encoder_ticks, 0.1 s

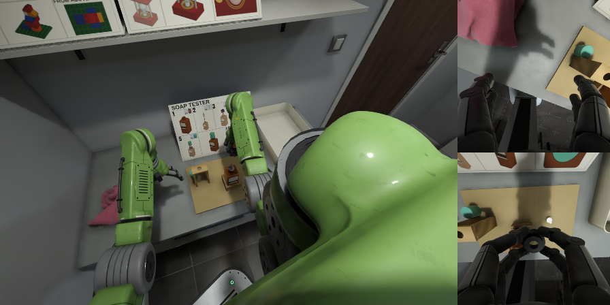R joints 31 -9 73 44 129 136 -148, 461 -431 986, 1 0 -100, -41 -91 0, 12, tips 19 -14 146, 18 14 146, -18 16 146, -18 -16 146. L joints -33 23 35 51 126 140 -111, 522 -94 987, 0 0 -100, 0 -100 0, 126, tips 18 74 147, 18 -74 147, -18 -74 147, -18 74 147. Torso joints 804. Base. Camera 91 -54 1644, 46 -41 -79, -66 -75 0
2406,1940,2882,2544,3514,3596,362,12,19,-14,146,18,14,146,-18,16,146,-18,-16,146,1668,2306,2445,2631,3482,3640,790,126,18,74,147,18,-74,147,-18,-74,147,-18,74,147,804,0,0,2048

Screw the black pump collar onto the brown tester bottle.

2369,1819,2992,2576,3473,3648,278,0,19,-4,142,18,-1,140,-18,2,140,-18,-1,140,1668,2305,2446,2632,3482,3640,790,126,18,74,147,18,-74,147,-18,-74,147,-18,74,147,804,0,0,2048
